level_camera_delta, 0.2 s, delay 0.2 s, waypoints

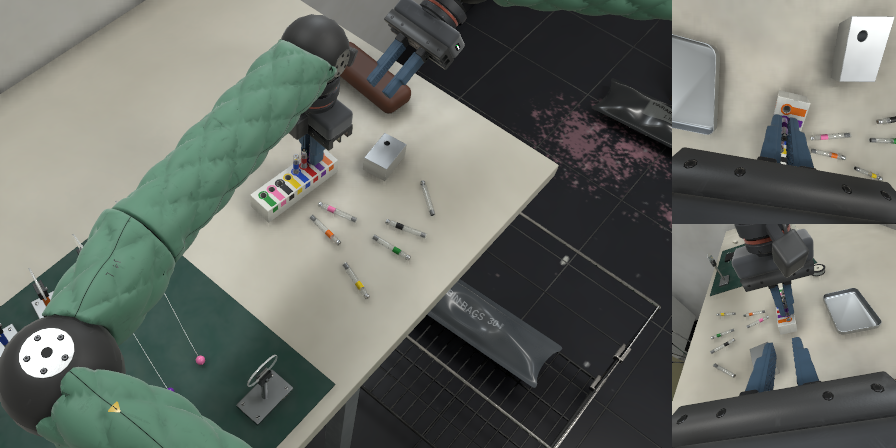R 104 881 839, -62 50 -61, -70 1 72, 22. L 1 940 750, 0 100 0, 70 0 -72, 8. Camera 988, 3 83 55, 100 -4 0

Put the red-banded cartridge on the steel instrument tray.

R500500500 L501476501500500499497
